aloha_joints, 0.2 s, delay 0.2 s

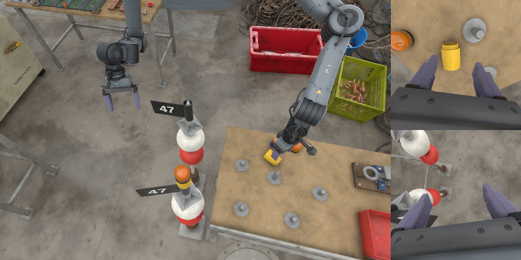R joints -8 10 -2 134 43 -104 140, 410 -299 1110, 43 5 -90, 10 -100 -1, 94. L joints 75 40 -108 69 -59 -4 -27, 542 341 948, 4 2 -100, 53 -85 0, 65. Torso joints 612. Base. Camera 935 -15 1808, -51 -1 -86, 1 100 -1
[1.310, 0.696, -1.877, 1.210, -1.036, -0.064, -0.477, 0.69, -0.133, 0.167, -0.038, 2.338, 0.758, -1.811, 2.437, 1.00, 0.612, 0.000, 0.000, 0.000]

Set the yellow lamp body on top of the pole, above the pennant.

[1.310, 0.696, -1.877, 1.210, -1.037, -0.066, -0.476, 0.69, -0.133, 0.168, -0.039, 2.338, 0.758, -1.811, 2.439, 1.00, 0.612, 0.003, 0.007, -0.009]
